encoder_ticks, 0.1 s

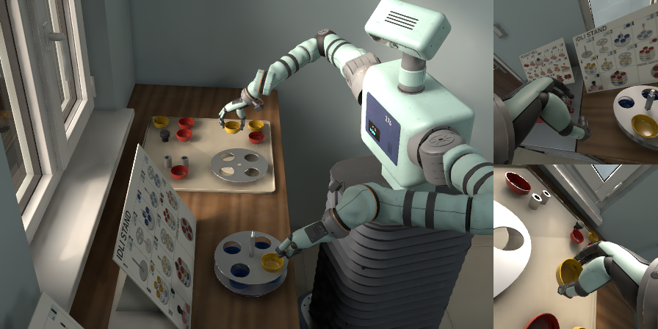R joints -15 84 4 123 59 -69 88, 392 -466 74, 0 -1 -100, 90 -44 0, 49, tips 13 9 105, 18 70 105, 3 70 105. L joints 81 107 -76 130 81 -47 92, 469 313 233, 12 -35 -93, -97 -24 -4, 26, tips 14 -13 91, 13 -66 91, 5 -36 62. Torso joints 221. Base. Camera 842 1094 1070, -25 -77 -58, -96 28 5
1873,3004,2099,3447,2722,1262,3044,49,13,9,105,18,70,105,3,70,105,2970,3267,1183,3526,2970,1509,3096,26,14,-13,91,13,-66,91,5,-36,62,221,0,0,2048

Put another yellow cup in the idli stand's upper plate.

2017,2993,1982,3475,2736,1243,3006,34,14,21,104,17,62,104,3,66,104,2970,3268,1183,3527,2971,1510,3095,26,14,-13,91,13,-67,91,5,-37,61,221,0,0,2048
